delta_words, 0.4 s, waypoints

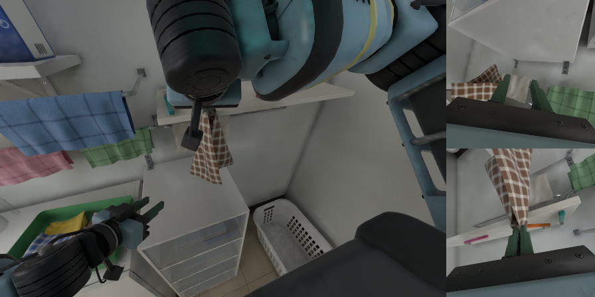R -34 130 329, -5 60 80, -100 0 -6, 3. L -203 385 244, 26 45 86, -96 -1 29, 41. Base. Head -20 37. Camera 1406, 0 60 80, 100 0 0

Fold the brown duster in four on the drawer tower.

R left 5 cw 7 close 3 L right 47 up 5 away 1 tipaway 5 ccw 5 tipright 1 open 3 B500500500
